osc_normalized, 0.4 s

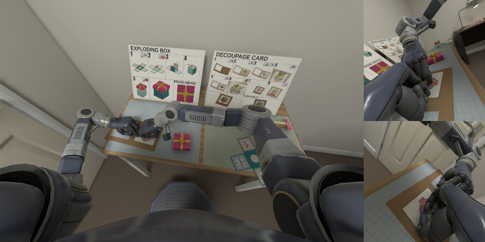R 390 170 -3, -1 11 -99, -10 99 11, 0, tips 18 36 106, 18 59 108, 7 43 71, -10 41 63, -22 39 57. L 397 238 11, -21 -53 -82, -15 85 -51, 0, tips 21 -44 80, 17 -48 124, 6 -44 74, -10 -40 66, -22 -38 60. Base. Head 0 56. Camera 104 2 581, 56 0 -83, 0 -100 0

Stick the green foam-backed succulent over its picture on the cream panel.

[0.014, -0.016, 0.000, 0.010, 0.002, 0.034, 1.00, 0.000, 0.000, 0.000, 0.000, 0.000, 0.000, 0.000, 0.000, 0.000, 0.000, 0.000, 0.000, 0.000, 0.000, 0.000, -0.001, 0.001, -0.003, -0.004, 0.000, 0.013, 1.00, 0.000, 0.000, 0.000, -0.002, 0.007, -0.004, 0.000, 0.000, 0.000, 0.000, 0.000, 0.000, 0.000, 0.000, 0.000, 0.000, 0.000, 0.000, 0.000, 0.000]
